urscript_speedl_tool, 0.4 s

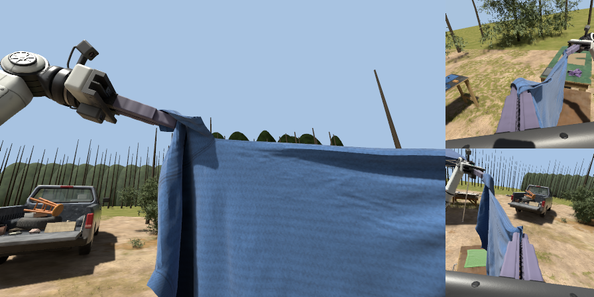R 367 -45 227, -77 9 63, 63 0 77, 3. L -108 -149 365, 93 26 25, 26 1 -97, 3. Base. Head 17 -14. Camera 1464, 0 -25 97, 100 0 0

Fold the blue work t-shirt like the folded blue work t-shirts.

speedl(in_tool([0.016, -0.165, -0.114, 0.24, 0.01, -0.02]), a=5) # right
rq_move(255) # right
speedl(in_tool([-0.034, 0.178, -0.069, -0.37, 0.00, 0.08]), a=5) # left
rq_move(255) # left
set_base([0.000, 0.000, 0.000])
set_head([0.00, 0.00])
